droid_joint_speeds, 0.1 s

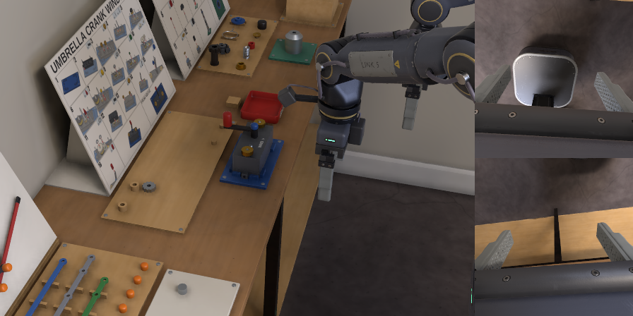R joints 5 3 -3 121 -24 56 6, 337 -292 179, 0 0 -100, 0 100 0, 110. L joints -38 42 -5 87 -15 63 43, 444 -34 179, 0 0 -100, 0 -100 0, 110. Torso joints 464. Base. Camera 294 1058 1010, 23 -77 -59, -96 -29 1

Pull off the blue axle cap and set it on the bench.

[0.00, 0.01, 0.00, -0.02, 0.01, 0.01, -0.02, 0.00, 0.00, 0.01, 0.00, -0.03, 0.00, 0.03, -0.01, 0.00, 0.000, 0.000, 0.000, 0.00]
